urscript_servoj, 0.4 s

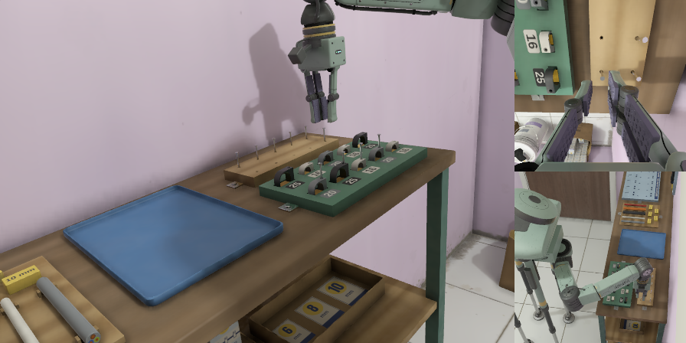R joints 71 108 -75 100 -69 102 -57, 679 -144 80, -1 0 -100, 100 0 -1, 20. Torso joints 557. Base. Camera 150 525 268, 71 -62 -33, -68 -72 -13
servoj([1.2355, 1.8811, -1.3070, 1.7386, -1.2041, 1.7720, -0.9937])
rq_move(212)
set_torso([0.557])
set_base([0.000, 0.000, 0.0000])

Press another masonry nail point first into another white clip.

servoj([1.2426, 1.8500, -1.3389, 1.7736, -1.2449, 1.7321, -0.9855])
